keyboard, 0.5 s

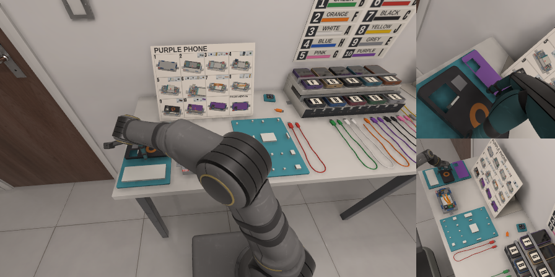R -222 516 428, 0 100 0, -9 0 100, 59, tips 13 -11 103, 13 86 105, 5 36 62. Base. Head -5 48. Camera 555, 0 74 67, 100 0 0

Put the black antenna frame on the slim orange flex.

> d1 f10 w2 x1
